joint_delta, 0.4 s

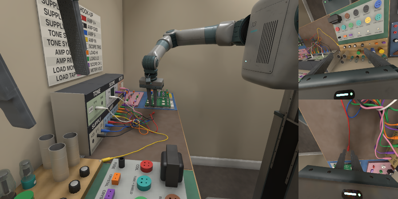R joints 90 44 -116 115 -102 84 -2, 503 -306 74, -7 -30 -95, 97 -25 0, 21. L joints 122 58 -125 91 -57 74 -162, 616 385 314, 3 -33 -94, 9 94 -33, 128. Torso joints 759. Base. Camera 463 610 367, 6 -96 -28, -100 -8 3

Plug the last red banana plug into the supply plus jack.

R454498473465449455485500 L498500499501499498500500 T502 B500500500
